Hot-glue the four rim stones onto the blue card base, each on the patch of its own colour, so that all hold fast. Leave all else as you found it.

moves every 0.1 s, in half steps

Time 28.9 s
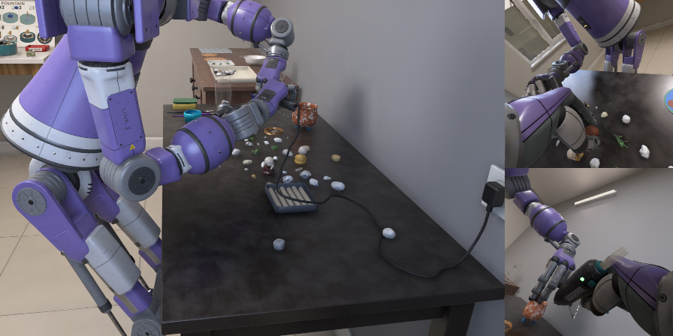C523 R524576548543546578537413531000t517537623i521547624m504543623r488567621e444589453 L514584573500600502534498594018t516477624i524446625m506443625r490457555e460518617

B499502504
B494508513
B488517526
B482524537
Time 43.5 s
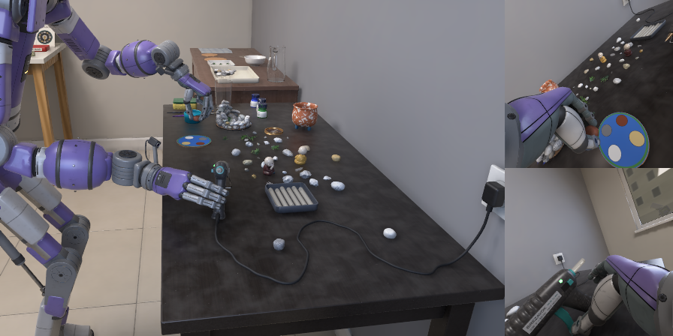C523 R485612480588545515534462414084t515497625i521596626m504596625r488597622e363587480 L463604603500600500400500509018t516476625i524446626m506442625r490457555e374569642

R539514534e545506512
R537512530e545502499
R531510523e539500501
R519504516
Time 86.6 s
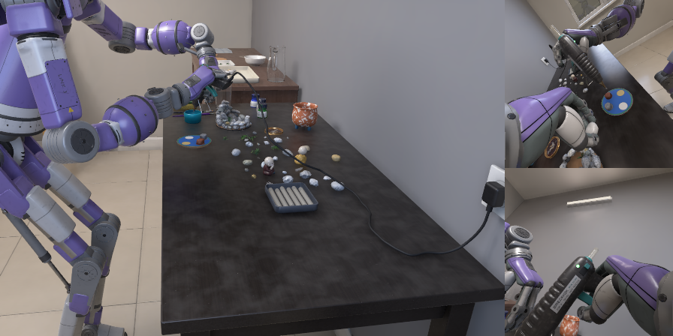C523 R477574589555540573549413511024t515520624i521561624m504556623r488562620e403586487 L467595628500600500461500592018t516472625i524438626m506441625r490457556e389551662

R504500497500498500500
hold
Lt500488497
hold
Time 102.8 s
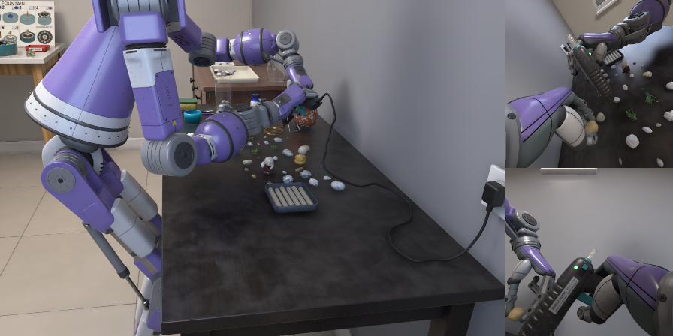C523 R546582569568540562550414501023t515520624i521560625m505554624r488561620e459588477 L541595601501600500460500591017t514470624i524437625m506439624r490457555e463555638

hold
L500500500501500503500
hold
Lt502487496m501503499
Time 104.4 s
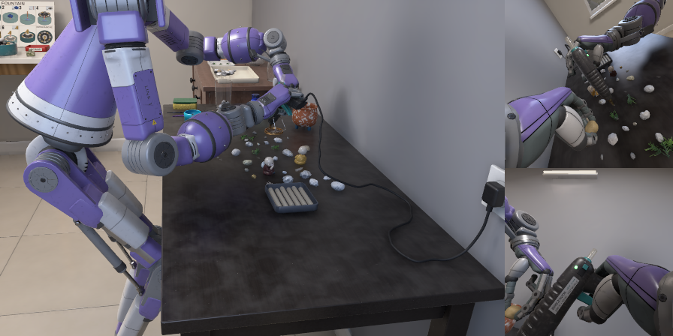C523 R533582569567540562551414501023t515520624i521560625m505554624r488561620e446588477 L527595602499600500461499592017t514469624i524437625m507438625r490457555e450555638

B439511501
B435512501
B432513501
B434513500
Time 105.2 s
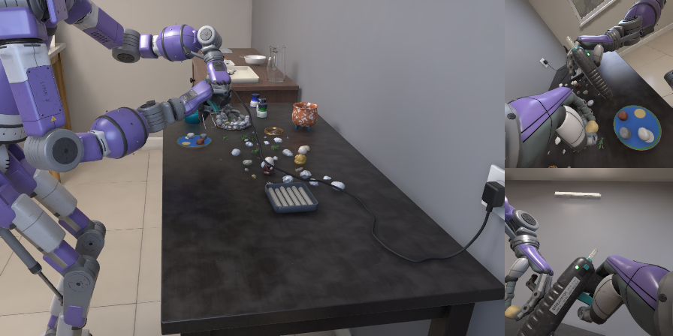C523 R479582571567540562550414501023t515520624i521560625m505554624r487562621e394588479 L474594605500600500461500592017t514469624i524437625m507438625r490457555e397555640

B466506500
B478504500
B489502500
hold
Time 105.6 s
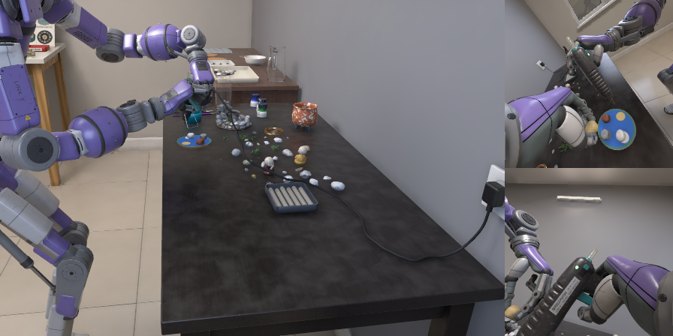C523 R468582572567540562550414501023t515520624i521561625m505554624r487561621e383588479 L463594605500600500461500592017t514469624i524437625m507438625r490457555e386555641

Lt503487496
hold
hold
hold
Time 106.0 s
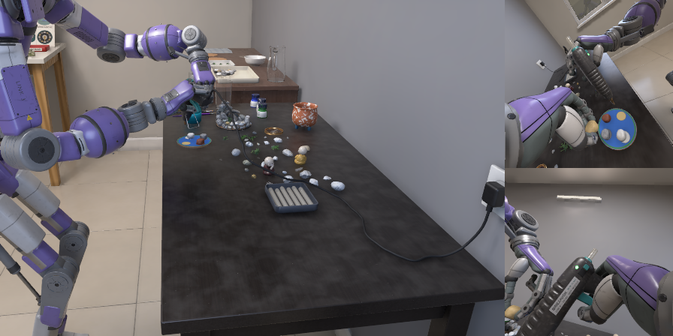C523 R469582572567540562551414501023t515520624i521561625m505554624r487561621e383588479 L464595605499600500461500592017t515469624i524437625m507438625r490457555e386555641

hold
hold
R500524500499502502500t504522495i499488496m500498499r500497499
R500548500499504502500t504531491i499483493m500495497r501496499
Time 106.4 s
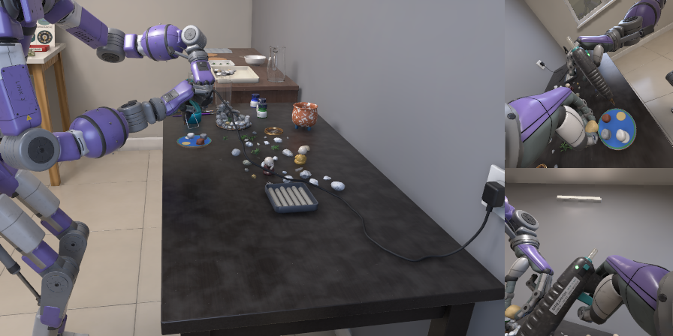C523 R469583572567541562551414501022t515520624i521560625m505554624r487560621e383588479 L464594605500600500461500592017t515469624i524437625m507438625r490457555e386555641

R501560498t504531491i499484494
R501548498499502502500i499487496r501496499
R499530497497502501500i499489497m500499500
R498512499
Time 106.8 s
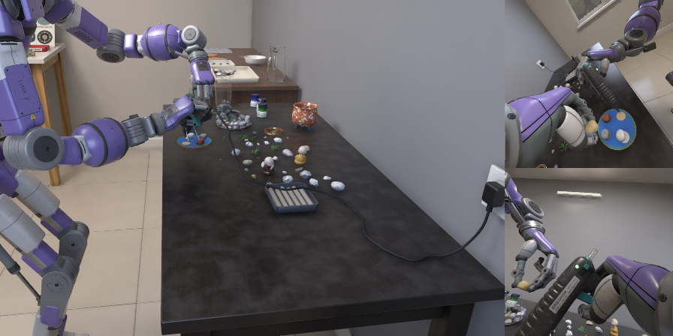C523 R469593571568541560551414501016t516523623i521558624m505550621r488558621e385587479 L464595605499600500461500592017t515469624i524437625m507438625r490457555e386555641

hold
hold
hold
hold
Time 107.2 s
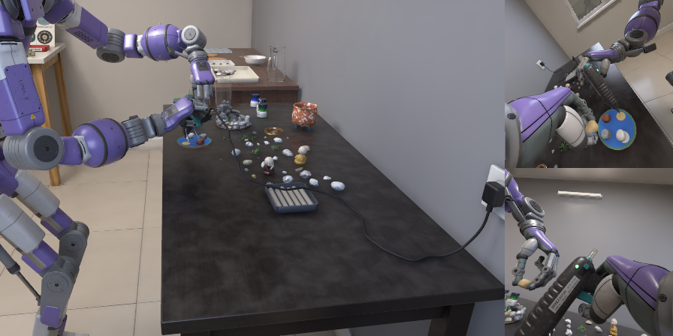C523 R469594571569542560551414501014t516524623i521558624m505550622r488558620e385587479 L464594605500600500461500592017t515469624i524437625m507438625r490457555e386555641

hold
hold
Rt503525493m500499499r500497499
hold
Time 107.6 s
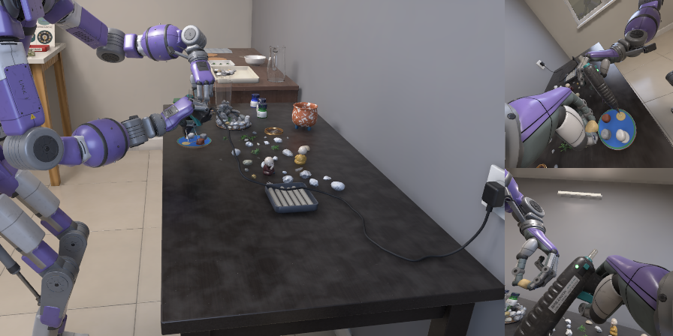C523 R469594571568542560551414501013t516525623i521557624m505549621r488557620e385587479 L463595605500600500461500592017t515469624i524437625m507438625r490457555e386555641

hold
hold
hold
hold
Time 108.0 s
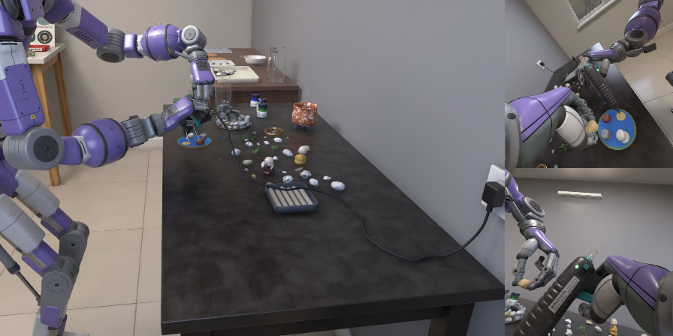C523 R469594571568542560551414501013t516525623i521557624m505549621r488556620e385587479 L463595605500600500461500592017t515469624i524437625m507438625r490457555e386555641

hold
R502498501
hold
hold
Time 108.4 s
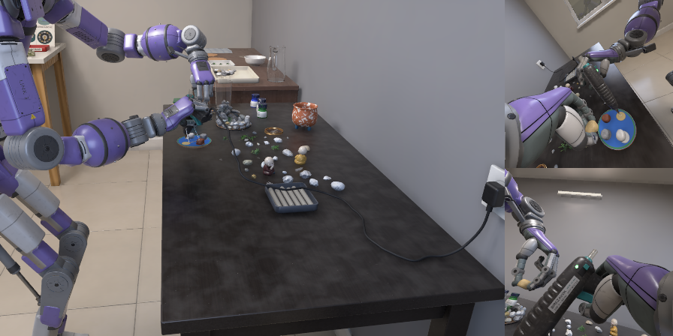C523 R469594571568542560551414501012t515526623i521557624m505549621r488556620e385587479 L463594605500600500461500592017t515469624i524437625m507438625r490457555e386555641

R500500500
hold
Rt502521494i499492497m500501501r500498499 Lt502488496m500503499
Rt502516497i499495499m500503502 Lt501489497m500502500
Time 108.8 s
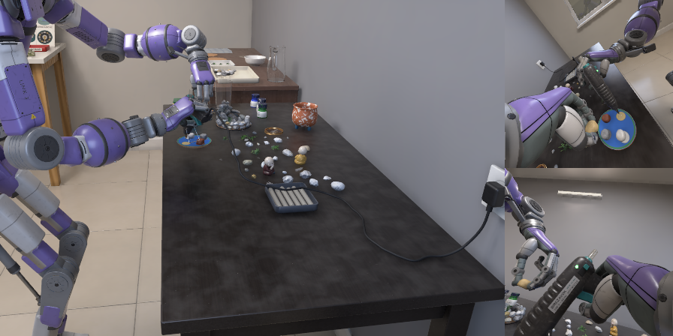C523 R469594572568542560551414501012t515526622i521556623m505549621r488556620e385587479 L463595605500600500461500592017t515469624i524437625m507438625r490457555e386555641

Rt501512498i500497500m500504502r500499500 Lt501490497i498508498
Rt501509499i500498501
R500496500t501509499i500497500m500502501r500501500 Lt502491497
R500476500t502509499m500502501
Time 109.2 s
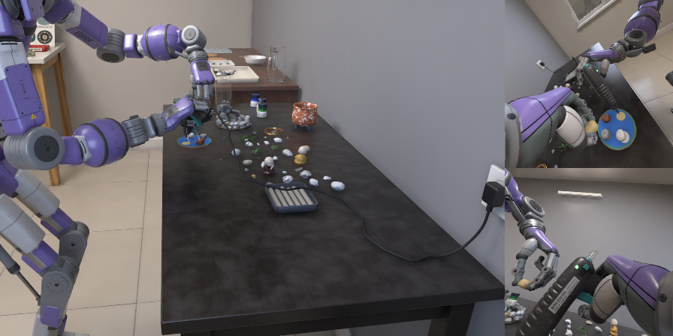C523 R469594572568542560551414501020t515522624i521560625m505553623r488556620e385587479 L463595605500600500461500592017t515469624i524436626m507438625r490457555e386555641

R501456494502502501500t502510499i500495499r500501500
R510454469509506504500t502510499i500496499r500501501
R520472443516510508500t501510499r500502501 L499502497
R529490419522514510500 L492514485
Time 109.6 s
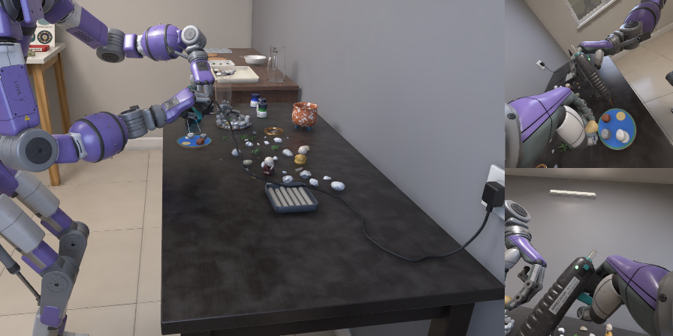C523 R471586566570540560553416494024t515519624i521561625m505554624r488559621e382588477 L463595605500600500460500592017t515469623i524436626m507438625r490457555e386555641

R532508407524516511500t501510499 L482528467
R534516403525518512500 L470544451
R534518403525518512500 L465556442
R534516403525518512500i499496499 L465564442t501492498
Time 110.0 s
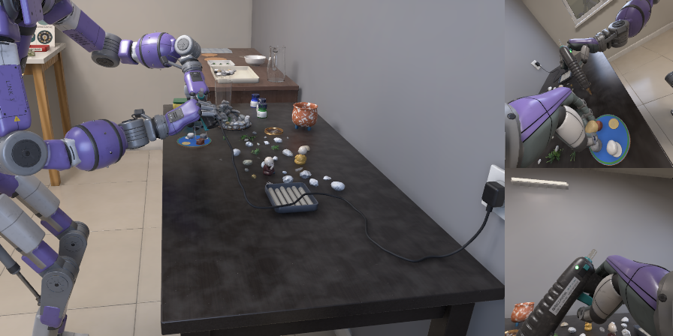C523 R478588549573536558558422476024t515518624i521561625m505554624r488560621e381586469 L459601597499600500461500592017t515469623i524436626m507438625r490457555e382560639

R535516406525518512500 L471564449
R536516404525518512500m500501501 L481560469
R534518403525518512500 L493550488
R533516405525518512500 L500536500499500497500
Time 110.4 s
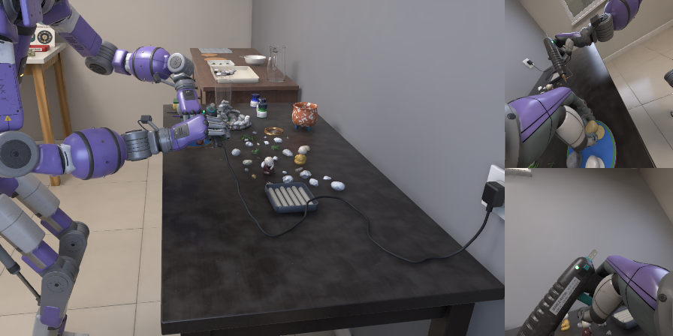C523 R486592526578531555560435453025t515518624i521561625m505555624r488560621e380584462 L454615589499600500460499592018t515470623i524437626m507438625r490457555e378565636

R535516406525518512500 L500528500
R534516408524518511500 L500514500
R532518407524518511500
R531516411524516511500
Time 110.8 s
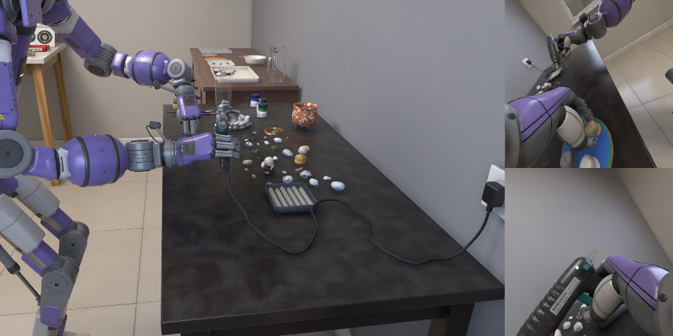C523 R494595506582528550557450435025t514518624i521561625m505555624r488560621e380583458 L454619589501600500461500592018t515470624i523437626m507439625r490457555e378566635

R530514417524516511500
R525510432518514508500
R521508446514510507500e508494488 Lt501493499i499505499m500501500
R512504470509506504500t503510499i500496499e507494490 Lt500498500i500502500m500501500
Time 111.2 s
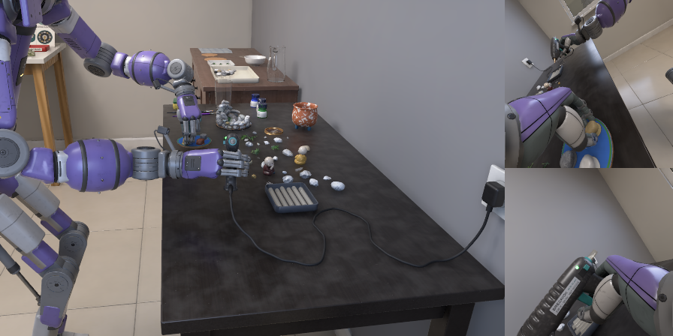C523 R499598492584526547554462424025t514518624i521561625m505555624r488560621e381582456 L454619589501600500461501592018t515470624i523437626m507439625r490457555e378566635

R502502490 L499500502t500501500i500499500m500499500
L499500502i500498500m500498500
Lt500501500i500497500m500497500
Lt500502500i500497500m500497500
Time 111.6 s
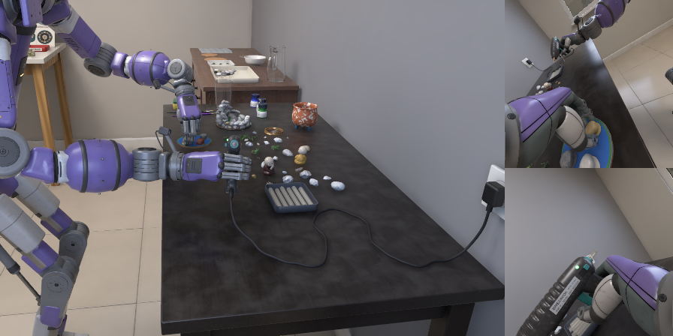C523 R500598490585526546553465423025t515518624i521561625m505555624r488560621e381581455 L454619589501600500461500592021t514472624i523436626m506437625r490457555e378566635

Lt500505500i500493500m500493500r500501502
Lt501506500i500492500m500493500r500501505
Li500493500m500495500r500502508
Lt500501500i500495500r500502506
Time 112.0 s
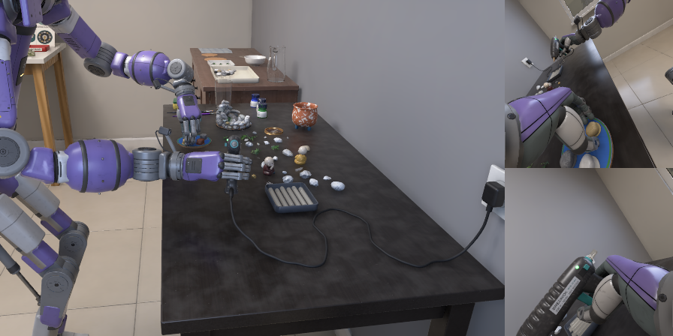C523 R500598490585526546553465423025t515518624i521561625m505555624r488560621e381581455 L454619589500600500461500592034t515478624i523428625m507430625r490459560e378566635

Lt500499500i500499500r500501505
L500498500i500502500r500500503
L503498499i500503500
hold
